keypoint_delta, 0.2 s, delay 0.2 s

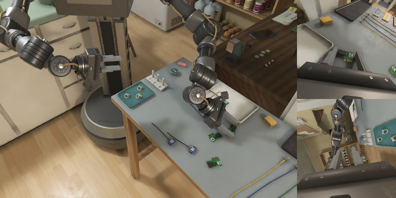R -124 549 702, 88 25 39, -23 97 -10, 32. L 322 757 549, 76 55 -35, -42 0 -91, 56. Camera 1572, -1 73 68, 100 1 0

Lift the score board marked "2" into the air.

R500500500500500499500500499 L500501500516500535484501465
